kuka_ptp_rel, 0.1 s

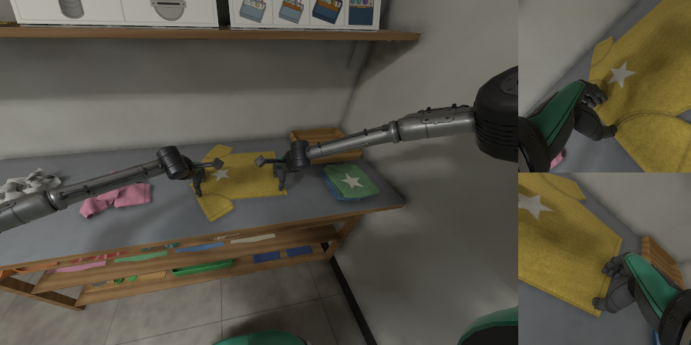R joints -62 145 43 98 56 -40 87, 590 -164 821, 0 0 -100, 100 -2 0, 55, tips 15 12 124, 21 82 126, 4 82 125, -12 83 122, -28 84 110. L joints 81 40 -88 94 42 -63 64, 598 121 821, 0 1 -100, -100 2 0, 55, tips 15 -12 124, 21 -82 126, 4 -82 125, -12 -83 122, -28 -85 109. Torso joints 226. Base. Head -9 34. Camera 151 -13 1282, 73 -12 -68, -15 -99 2

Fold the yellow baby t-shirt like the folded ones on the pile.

R: PTP_REL {A1 -0.23, A2 0.02, A3 -0.04, A4 -0.15, A5 -0.24, A6 0.13, A7 0.14}
R: GRIP(55.1)
L: PTP_REL {A1 -0.14, A2 -0.12, A3 -0.04, A4 -0.12, A5 -0.16, A6 0.08, A7 0.10}
L: GRIP(55.2)
